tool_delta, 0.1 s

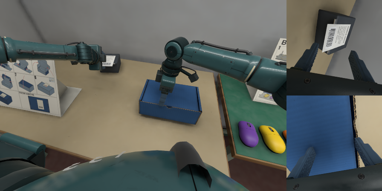R 83 405 361, -11 99 -7, -22 -9 -97, 80. L -219 383 597, 3 63 77, 1 -78 63, 62. Base. Head 16 48. Camera 514, 0 74 67, 100 0 0

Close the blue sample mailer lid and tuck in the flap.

R502503509491510501501 L500500501500500500500 B500500500
